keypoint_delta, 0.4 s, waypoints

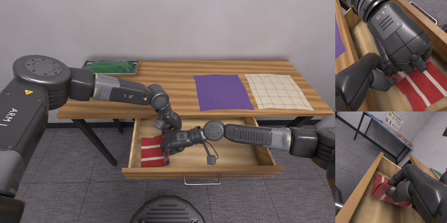R -2 596 244, -35 94 -5, -94 -35 2, 1, tips 15 35 125, 22 51 126, 5 51 126, -13 48 122, -28 49 110. L -3 598 335, -33 94 -5, -94 -33 1, 0, tips 16 -34 125, 22 -49 125, 5 -49 126, -13 -47 121, -28 -49 109. Base. Head 0 50. Camera 1378, 0 79 61, 100 0 0

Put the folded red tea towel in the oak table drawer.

R540516500489496501497498501t504534485i496480491m500489494r500499500l500501500 L540515501492495499491497499t503467485i497518491m500510495r500500500l500500500 B500500500
